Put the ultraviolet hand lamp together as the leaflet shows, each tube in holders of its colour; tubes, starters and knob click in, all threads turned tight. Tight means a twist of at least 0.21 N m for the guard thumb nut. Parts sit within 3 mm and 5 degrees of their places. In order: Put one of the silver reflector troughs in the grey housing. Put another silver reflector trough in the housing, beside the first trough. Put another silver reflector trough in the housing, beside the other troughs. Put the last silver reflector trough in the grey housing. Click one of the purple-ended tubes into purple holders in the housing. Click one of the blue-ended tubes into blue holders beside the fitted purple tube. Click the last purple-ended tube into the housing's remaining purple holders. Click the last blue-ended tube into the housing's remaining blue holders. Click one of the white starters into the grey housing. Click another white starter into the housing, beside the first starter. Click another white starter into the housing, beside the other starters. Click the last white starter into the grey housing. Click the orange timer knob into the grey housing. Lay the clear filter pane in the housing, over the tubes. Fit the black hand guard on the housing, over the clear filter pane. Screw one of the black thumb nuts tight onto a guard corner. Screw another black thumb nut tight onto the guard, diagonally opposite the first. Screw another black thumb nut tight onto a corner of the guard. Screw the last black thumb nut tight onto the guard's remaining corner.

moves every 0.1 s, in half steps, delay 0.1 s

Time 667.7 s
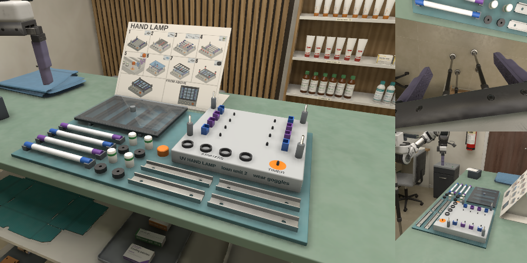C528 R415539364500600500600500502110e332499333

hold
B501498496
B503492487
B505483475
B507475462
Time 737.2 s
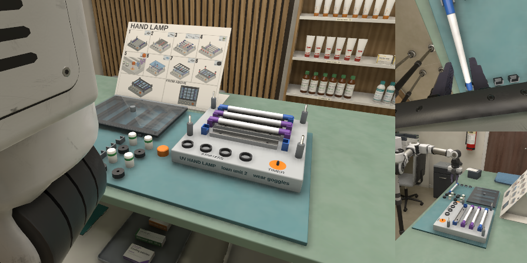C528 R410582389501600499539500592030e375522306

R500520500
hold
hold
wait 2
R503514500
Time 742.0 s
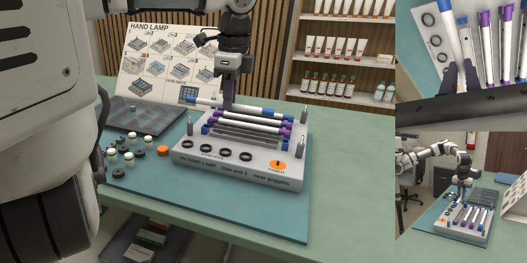C528 R519563393500600500539500592015e430506366

R542548503
R518560500
R504560499
R500548500
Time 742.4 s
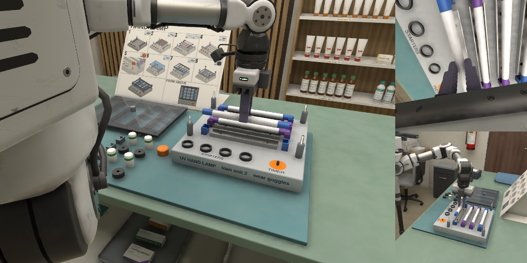C528 R527575394500600500539500592015e439511371

R500528500
hold
hold
hold
hold
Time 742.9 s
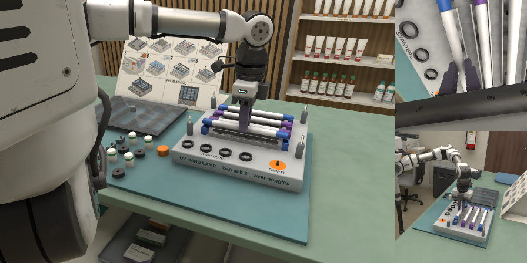C528 R527578393500600500539500592015e439513371

R502502499497500497500
R504504499496500493500
R502508499
R500512500
R498514501501500502500
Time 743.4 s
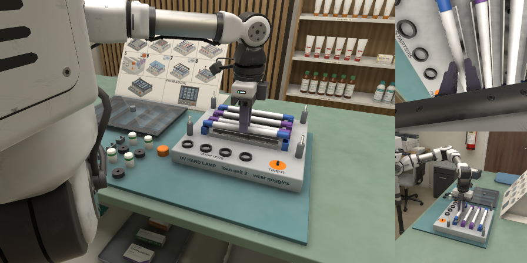C528 R527579393503600498539500592015e438514371

R498516501501500504500
R500520500501500504500
R500522500
R500524500
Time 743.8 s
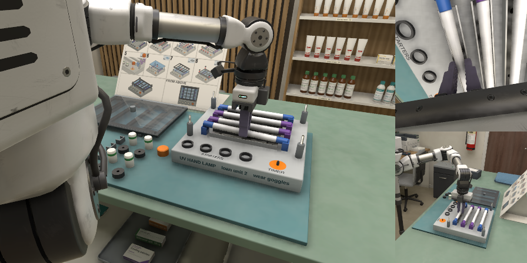C528 R527581393501600499539500592015e439514372

R500524500500500503500
R498526501
R498524501
R498516501
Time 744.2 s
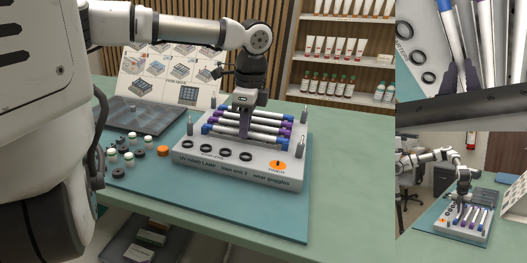C528 R527582393501600500539500592015e439515372

R500506500
R500498500
R500492500
R500490500
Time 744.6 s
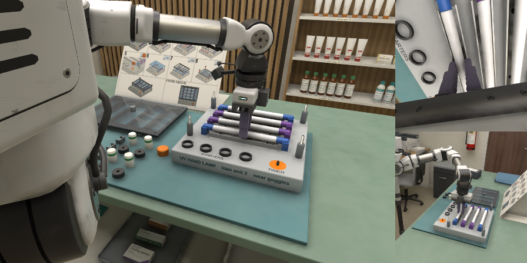C528 R527582393500600500539500592015e439515372

hold
hold
R500490500500500500512
hold
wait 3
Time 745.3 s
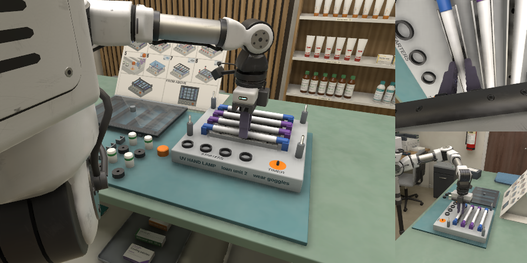C528 R527582393500600499539501592015e439514372

hold
R499492498
R497470500
R487448501500504500500
